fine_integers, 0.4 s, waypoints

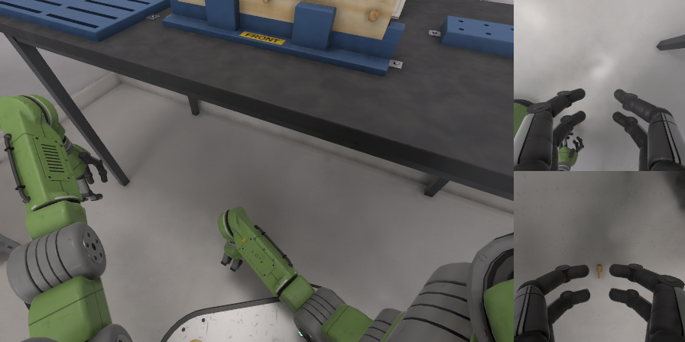R 407 6 83, 0 0 -100, -78 63 0, 24, tips 19 -20 130, 18 20 131, -18 20 131, -18 -20 130. L 552 383 380, 0 0 -100, 100 -1 0, 39, tips 19 28 147, 18 -28 146, -18 -28 146, -18 28 146. Base. Head -9 52. Camera 107 -10 938, 61 -9 -78, -15 -99 0
40741,581,8284,13475,-28362,-70,2409,1852,-1979,13024,1842,2030,13057,-1842,2027,13059,-1842,-2044,13028,55185,38291,37978,-22303,-22121,-53,3946,1864,2768,14695,1842,-2779,14635,-1842,-2796,14629,-1842,2839,14644,0,0,0,-1497,8999

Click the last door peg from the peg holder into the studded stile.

40741,581,3784,13664,-28259,19,2495,1852,-1976,13028,1842,2061,13050,-1842,2072,13062,-1842,-2086,13038,55157,38364,37902,-22300,-22122,-49,3991,1863,2764,14637,1842,-2809,14642,-1842,-2790,14635,-1842,2886,14670,-20,-42,2,-1502,8999
